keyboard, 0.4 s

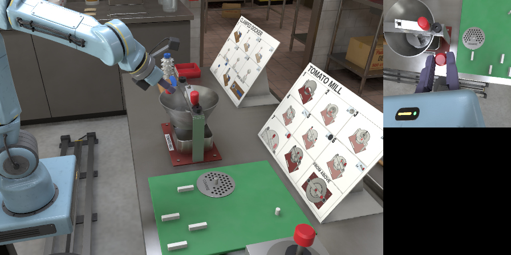R -55 372 788, 61 72 32, 47 0 -88, 21. Base. Camera 660, 0 53 85, 100 0 0

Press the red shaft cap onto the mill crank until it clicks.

> d28 w90 q4 x10
